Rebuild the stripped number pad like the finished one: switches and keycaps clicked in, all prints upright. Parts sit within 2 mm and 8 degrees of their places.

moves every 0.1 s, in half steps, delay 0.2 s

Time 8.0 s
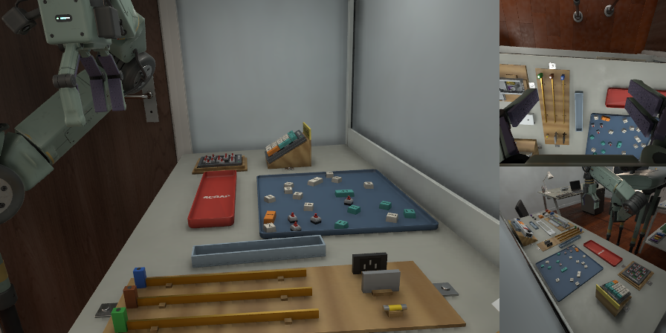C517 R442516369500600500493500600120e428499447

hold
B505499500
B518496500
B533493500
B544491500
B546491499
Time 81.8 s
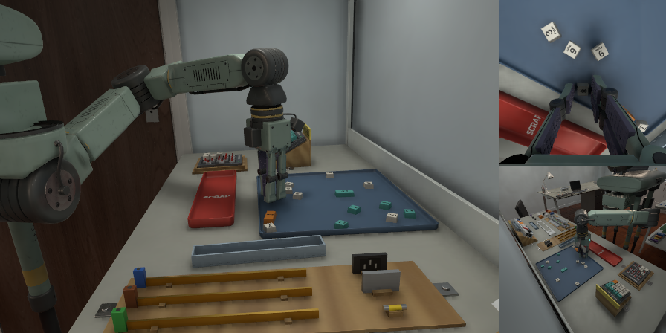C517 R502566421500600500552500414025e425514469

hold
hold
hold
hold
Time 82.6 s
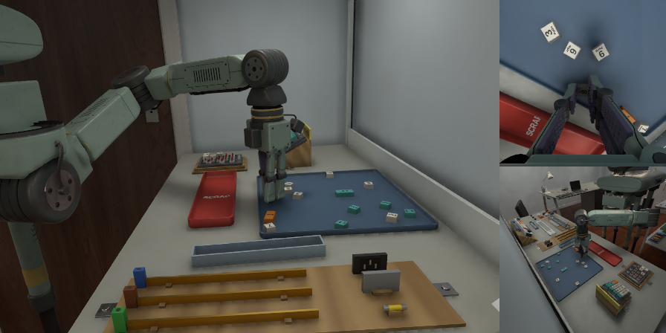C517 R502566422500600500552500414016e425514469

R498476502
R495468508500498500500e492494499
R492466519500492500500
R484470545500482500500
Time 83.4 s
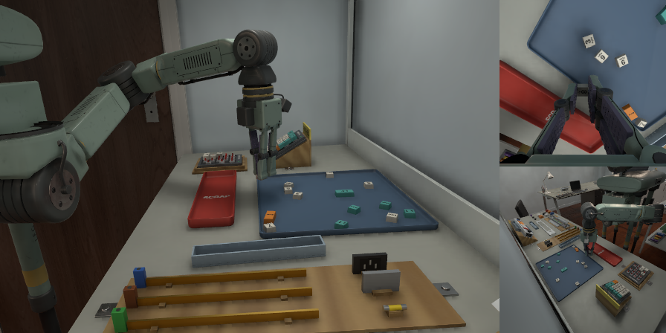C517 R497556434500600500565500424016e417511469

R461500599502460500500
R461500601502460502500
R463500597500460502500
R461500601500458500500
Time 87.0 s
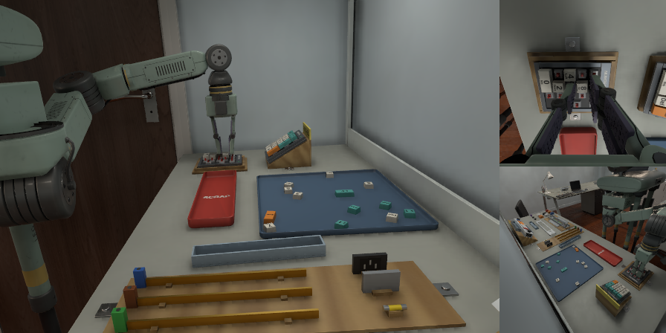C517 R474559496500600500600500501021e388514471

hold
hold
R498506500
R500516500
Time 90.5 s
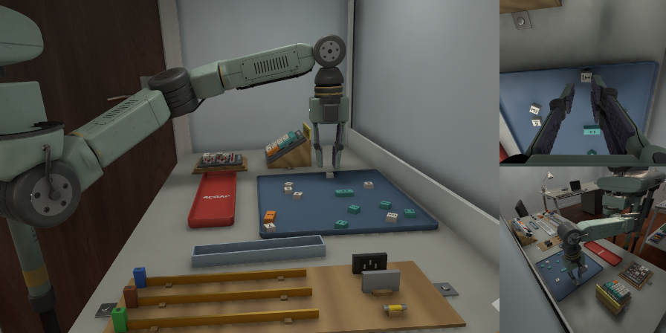C517 R538560452499600500600501491025e450516457

hold
hold
R500508502
R500516502500498500500
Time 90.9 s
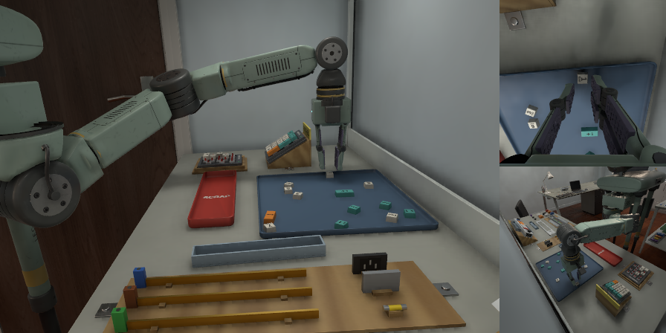C517 R539561452500600500600500491025e450516457

R500522502
R500522500
R500514500
R500506500
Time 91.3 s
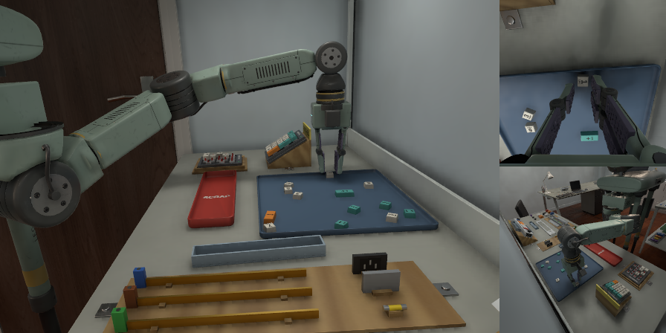C517 R539564453500600500600500492025e450518458

hold
R500500500500500500475
hold
hold
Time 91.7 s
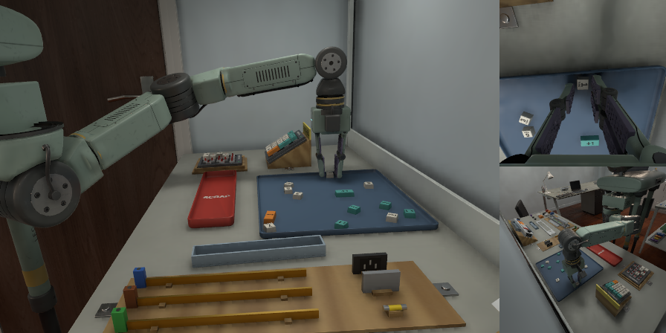C517 R539566453500600500600500492025e450519458

hold
hold
hold
hold
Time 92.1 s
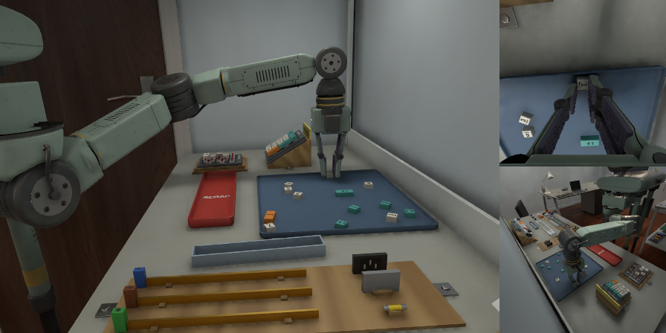C517 R539566453500600500600500492016e450519458

hold
R500488500
R498474500
R492466499
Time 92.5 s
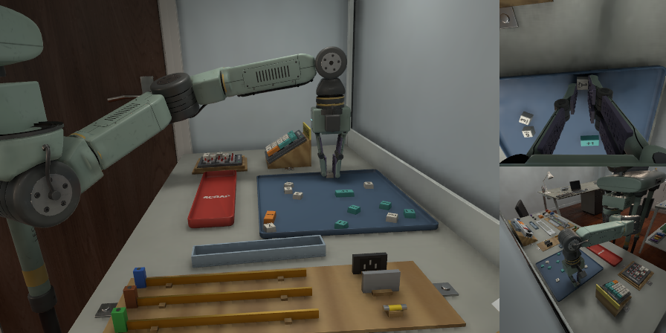C517 R539566453500600500600500492015e450519458

R480468500
R449470503500498500500
R421474507
R405480511500498502500
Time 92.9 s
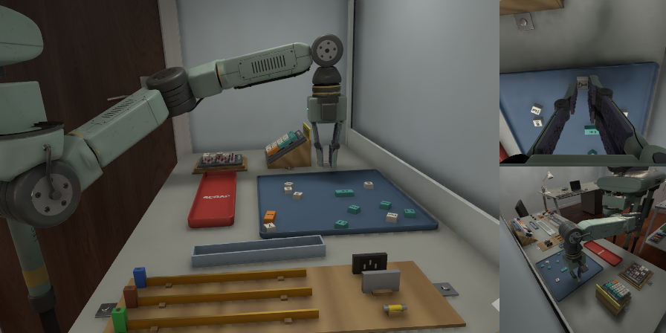C517 R536559453501600500600499492015e448515458

R398488517500496502500e404492537
R395496525498496502500
R392500534498496502500
R396500543
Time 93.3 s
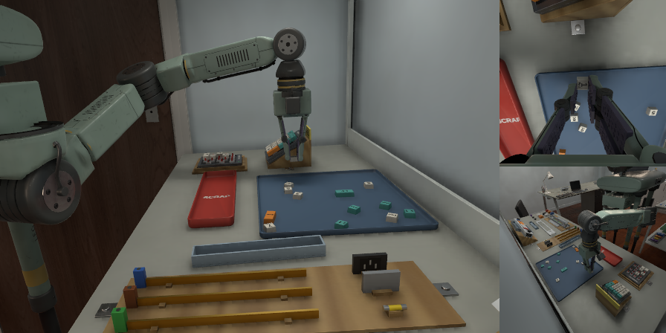C517 R515555456501600501600499494015e429511466

R401500547500498502500
R404502558500496502500
R412502564498496502500
R415502571498496502500
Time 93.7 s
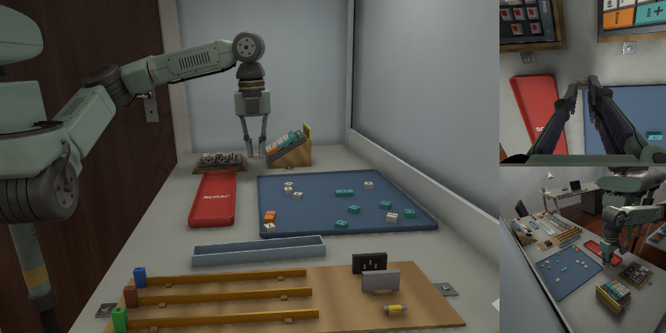C517 R493555466501600501600499496015e406512471

R421502577
R428504582502498502500
R434506584502496502500
R449508574
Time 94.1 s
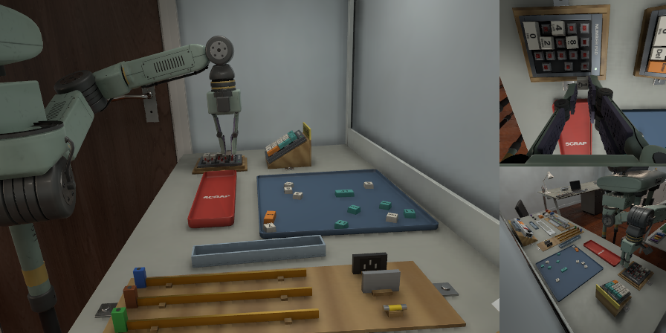C517 R475555482501600500600499499015e389514472

R460508561500498500500
R476506538
R488504521
hold
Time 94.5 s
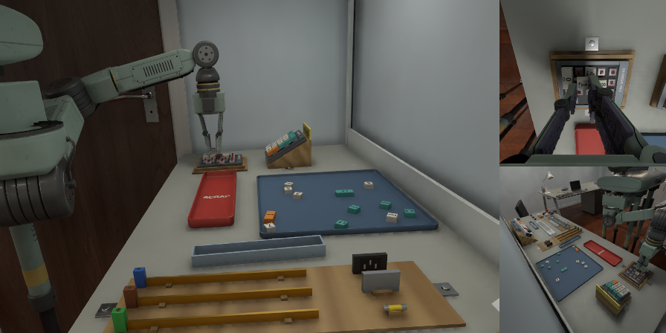C517 R465557497500600500600500501015e381517471

hold
hold
R500504500
R500508502
R500514502
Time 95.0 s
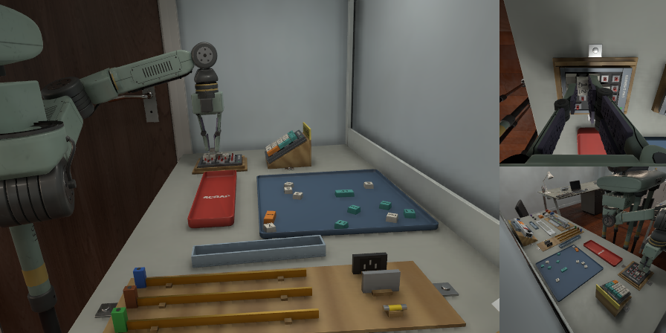C517 R464557498500600500600500501015e380518471

R500516500
R500512500
R500504500500500500510
R500502500500500500507
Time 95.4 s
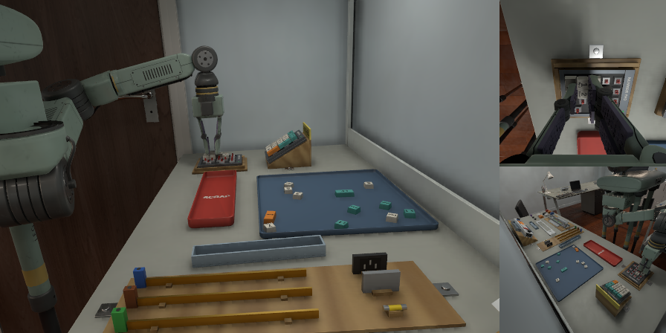C517 R464560498500600500600500501015e380519472

hold
hold
hold
hold
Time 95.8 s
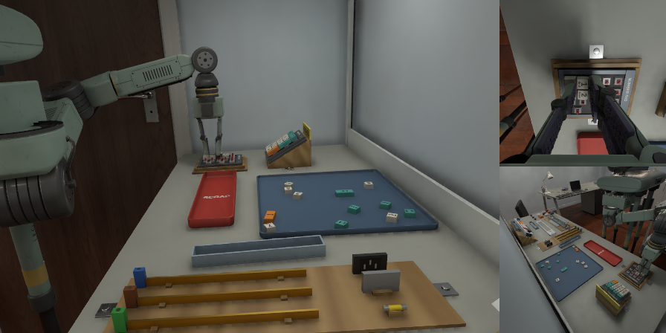C517 R464560498500600500600500501022e380519472

R500498502
R499496506
R501496508
R501496510
hold
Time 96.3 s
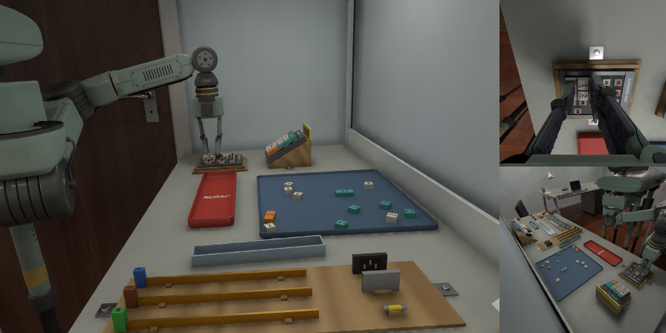C517 R464559499500600500600500501023e380519472

hold
R500500500500500500486
hold
hold
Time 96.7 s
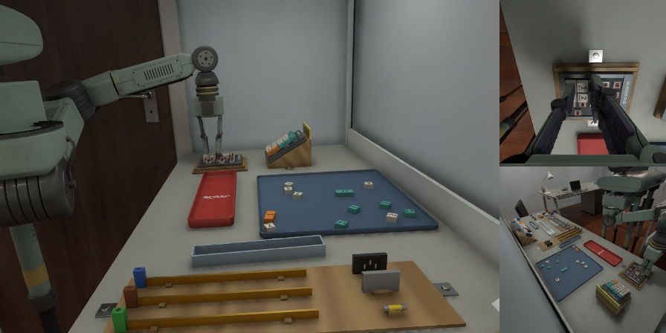C517 R464559500500600500600500501023e380519472

hold
hold
hold
R500502500
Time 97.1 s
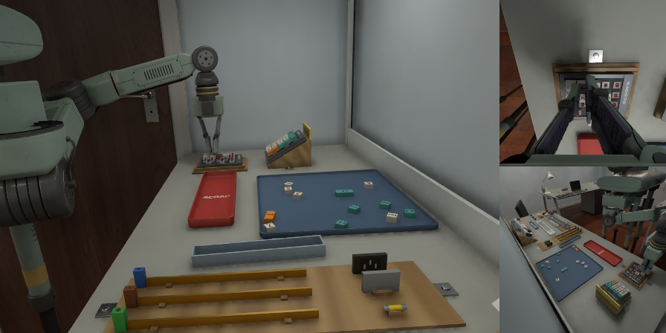C517 R464559500500600500600500501007e380519472

R500510500e500514504
R500520500e498516504
R500526500e496514504
R500536500
R500536500
